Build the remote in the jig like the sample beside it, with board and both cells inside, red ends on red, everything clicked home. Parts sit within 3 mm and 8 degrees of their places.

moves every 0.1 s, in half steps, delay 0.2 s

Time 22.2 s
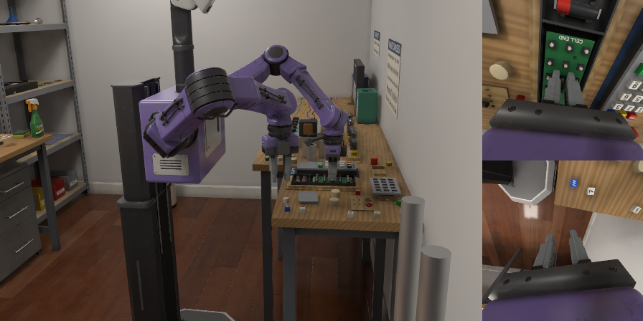C517 R522617580500600500598500520028e481542511 L573645659500600500516500599013e528544713

L502454491
L509456472e498488488
L519462450
L531474419
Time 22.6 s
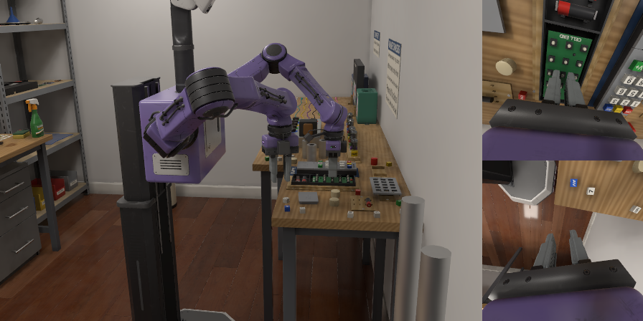C517 R522617580500600500598500520028e481542511 L573640658500600500516500599013e527542713

L542484392500500500540
L550496370500500500540e545524385
L555502355498500500540e545538373
L556506347498500500512e541554366
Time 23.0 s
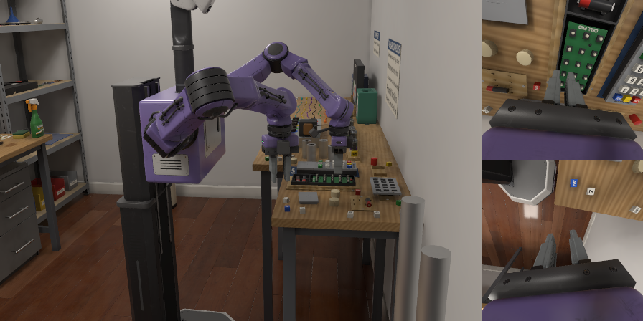C517 R522617581500600500598500520028e481542511 L577635648500600501516499599019e530541705

L556508347
L552514358
L545520375
L533528408
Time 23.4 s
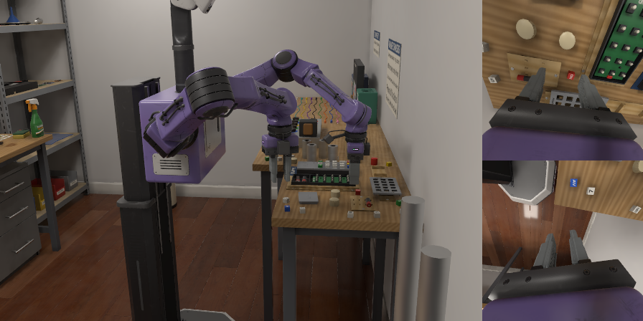C517 R522617580500600500598500520028e481542511 L586636626499600501516499599062e537548685

L521534441
L511528471
hold
hold
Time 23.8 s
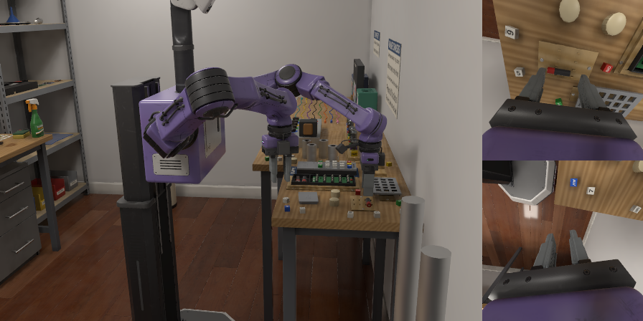C517 R522617580500600500598500520028e481542511 L592639609499600500516500599062e538559667

hold
hold
L500506500
L500512502
L500518500
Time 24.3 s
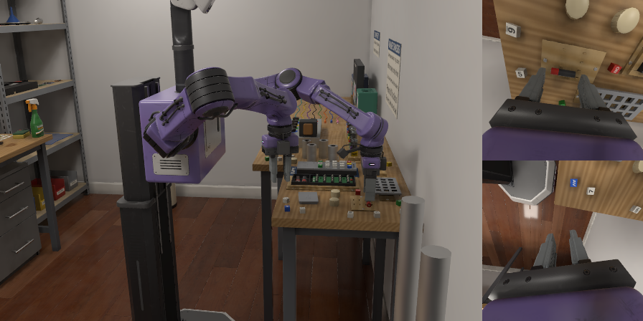C517 R522617580500600500598500520028e481542511 L593642608500600500516500599062e538561666

L500520500
L500520500500502500500
L500518500
hold
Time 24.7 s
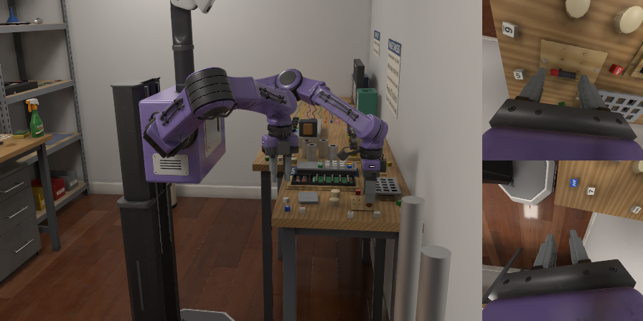C517 R522617580500600500598500520028e481542511 L593644608500600500516500599062e538562665

L500506500500500500460
L500502500500500500460
L500500500500500500460
L500500500500500500490
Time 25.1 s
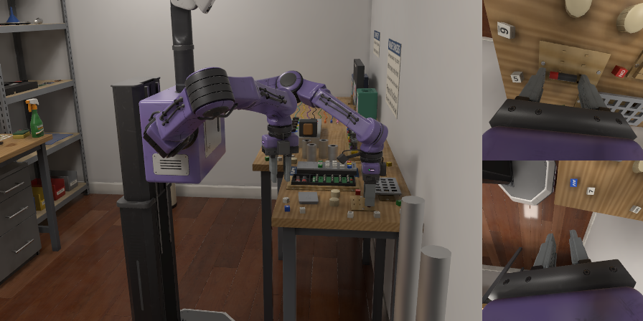C517 R522617580500600500598500520028e481542511 L593646608500600500517500599062e538563665

L500496500500500500490
L498480502500500500490
L495462507500504500500
L482448522500522500500e500458543
L463444540500546500500
